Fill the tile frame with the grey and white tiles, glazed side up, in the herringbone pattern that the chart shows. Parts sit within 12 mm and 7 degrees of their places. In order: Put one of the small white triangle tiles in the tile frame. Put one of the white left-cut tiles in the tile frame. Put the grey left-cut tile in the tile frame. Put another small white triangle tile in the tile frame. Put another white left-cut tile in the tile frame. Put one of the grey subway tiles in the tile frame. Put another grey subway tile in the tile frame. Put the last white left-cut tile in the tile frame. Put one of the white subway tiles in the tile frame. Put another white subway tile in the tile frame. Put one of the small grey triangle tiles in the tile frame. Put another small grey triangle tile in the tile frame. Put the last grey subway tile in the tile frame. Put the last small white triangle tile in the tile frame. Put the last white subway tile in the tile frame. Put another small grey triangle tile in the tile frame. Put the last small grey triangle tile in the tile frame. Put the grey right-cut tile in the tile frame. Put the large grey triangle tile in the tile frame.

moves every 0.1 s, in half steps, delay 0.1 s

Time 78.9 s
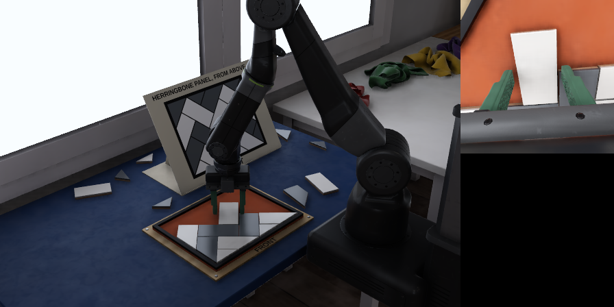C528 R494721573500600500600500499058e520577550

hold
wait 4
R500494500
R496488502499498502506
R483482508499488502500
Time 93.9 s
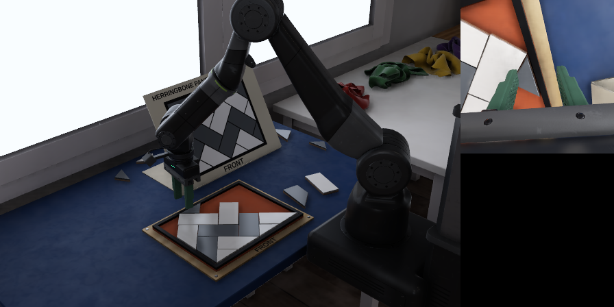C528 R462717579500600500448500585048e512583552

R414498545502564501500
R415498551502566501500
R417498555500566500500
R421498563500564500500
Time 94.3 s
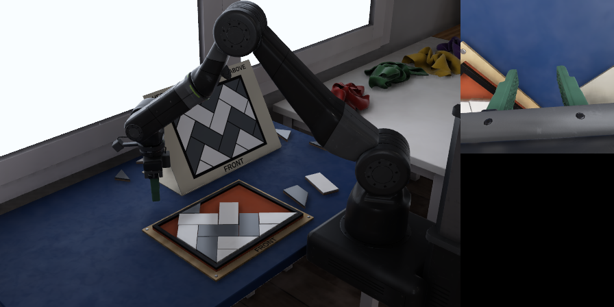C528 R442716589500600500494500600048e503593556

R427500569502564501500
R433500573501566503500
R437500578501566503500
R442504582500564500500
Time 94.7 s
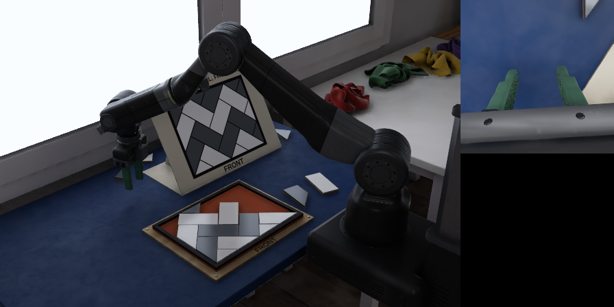C528 R426717605500600500543500590048e495606564

R450508584500564500500
R458508580501558503500
R467506570501548503500
R479504549502534501500
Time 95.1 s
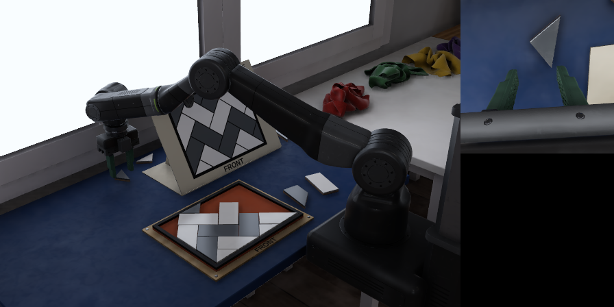C528 R415718623500600500578500562048e488625574

R489502531502522501500
R495498514
hold
R503498499500500500500
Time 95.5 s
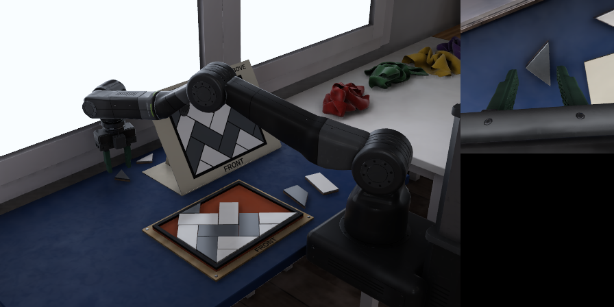C528 R413719629500600500586500550048e487635579

hold
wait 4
R503496499
hold
hold
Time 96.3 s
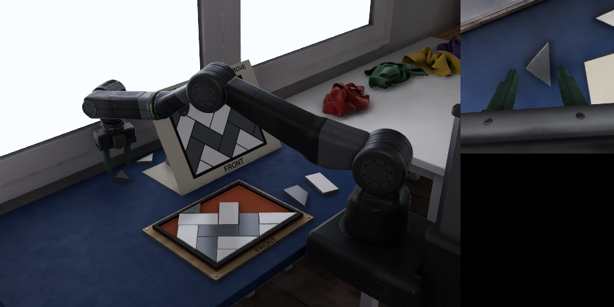C528 R413719629501600500586500550048e487635579

hold
R504510501
R504522501
R502526501
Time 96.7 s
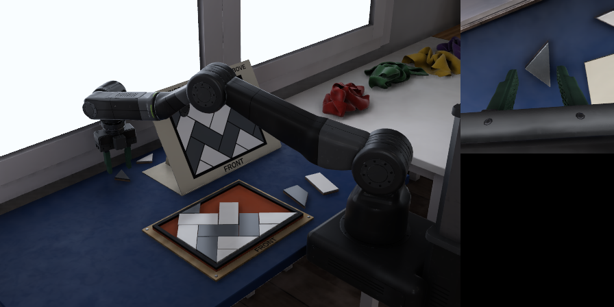C528 R413721629501600500586499550048e486635579

R502524501
R503516499
R503506499500500500481
R503500499
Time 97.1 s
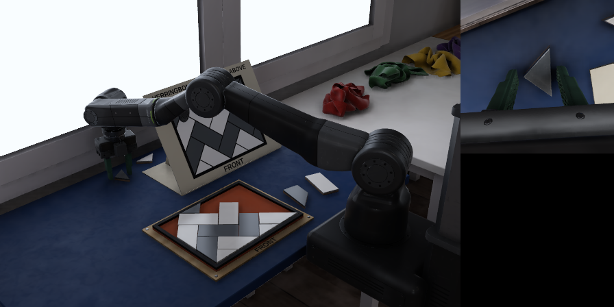C528 R413726629501600500586499550048e486638579

hold
hold
hold
hold
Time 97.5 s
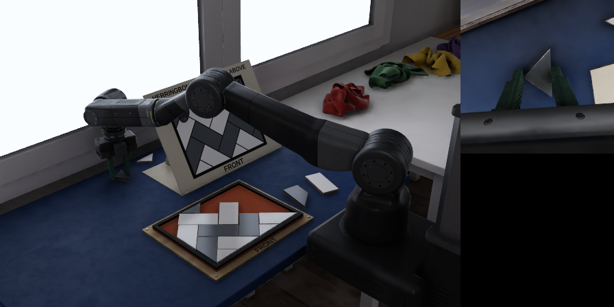C528 R413726629501600500586499550034e486639579

R503496499
R504488498
R506476495
R512460482
R523452462500498500500
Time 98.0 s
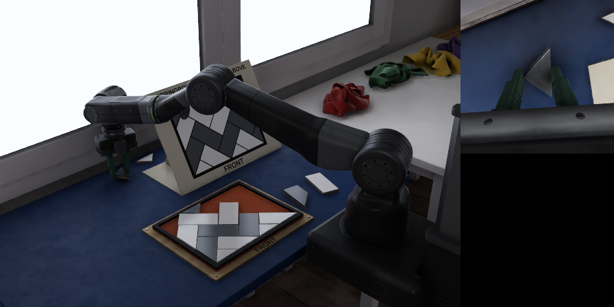C528 R413723628501600500586499550034e486636579

R539456439500496500500
R555470419500494500500
R569484406500494500500
R575494404500494500500
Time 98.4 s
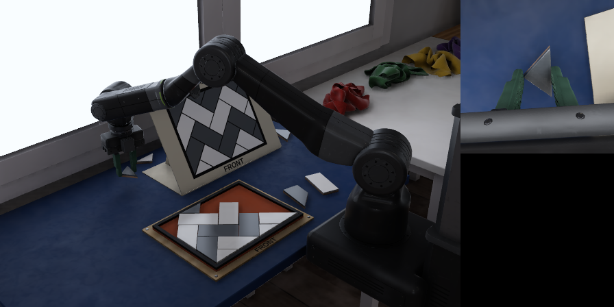C528 R422715613500600500585500553034e491616571

R583498406498494499500
R590498411498494499500
R597498418498494499500
R599498425500494500500
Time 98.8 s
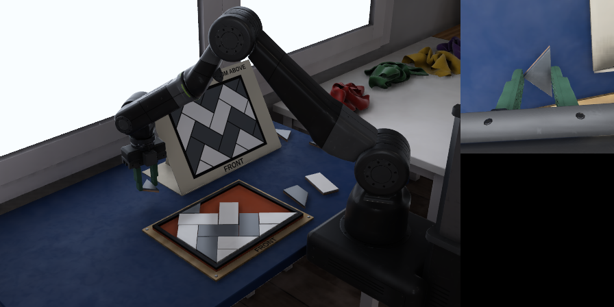C528 R441715593500600500582500557034e501597560

R605498434500494500500
R611498443498494499500
R616498451498494499500
R617498459498494499500
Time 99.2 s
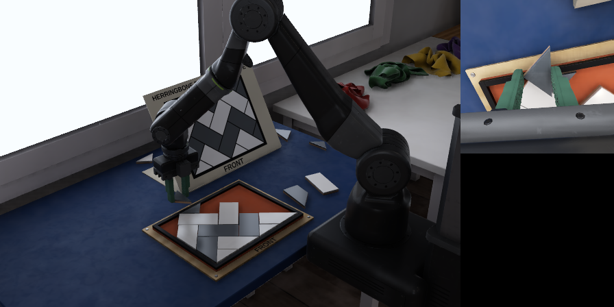C528 R464715579500600500579500561034e512583552

R621498468501494498500
R624498478501494498500
R624500488500494500500
R625504498498494499500
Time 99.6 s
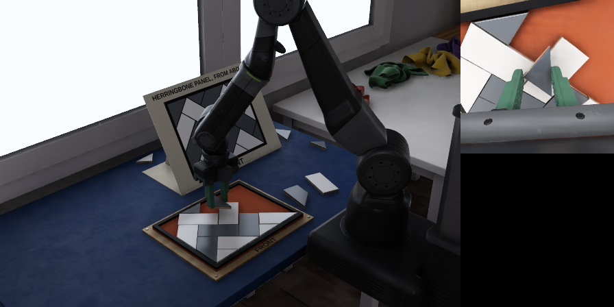C528 R490715572500600500576500565034e523574549

R625508505498494499500
R623510511500494500500
R611512515501494498500
R594510515501494498500
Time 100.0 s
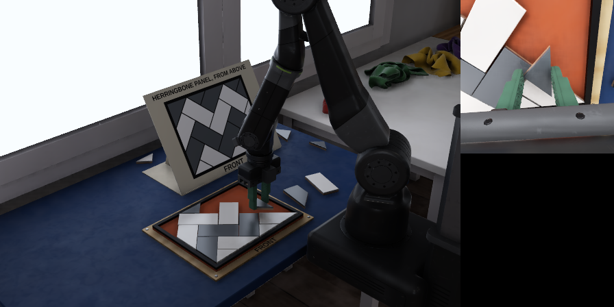C528 R517717574499600500573501568034e532570552

R566508513
R540506508
R519502504
hold
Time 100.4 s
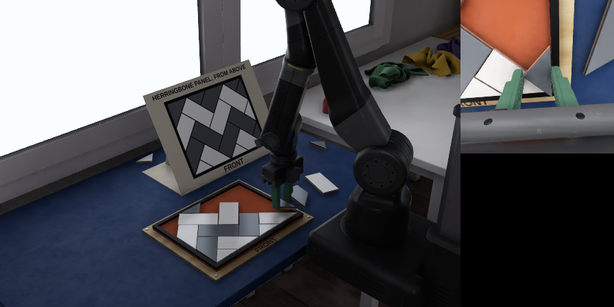C528 R530719576500600500572500570034e534569557

hold
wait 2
R500500500
R500502500
hold
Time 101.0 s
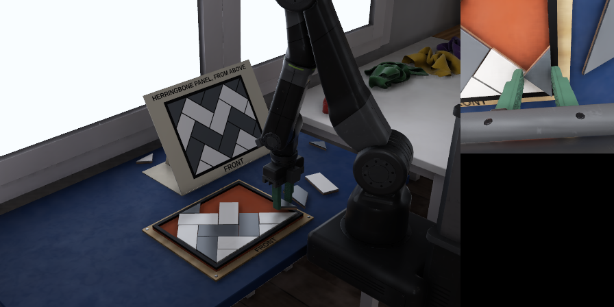C528 R530719576500600500572500570034e534569557

R500500500
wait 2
R500502500
R500504500500498500500
R500508500
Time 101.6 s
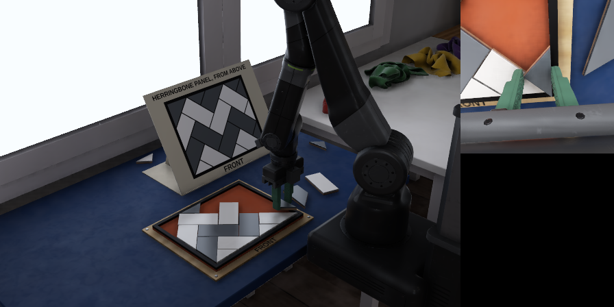C528 R529719576500600500572500570034e533570557

R500510500
R503508499
R505506496
R505504496500500500510
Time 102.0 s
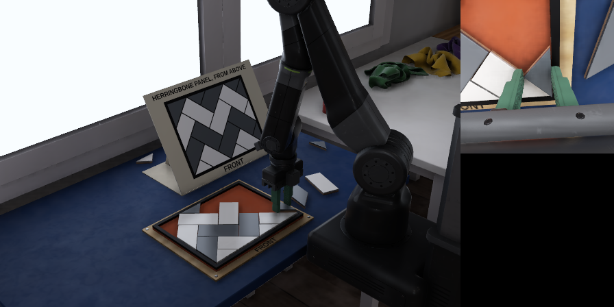C528 R529721576500600500571500570034e530572558

R504500498500500500508
hold
hold
hold
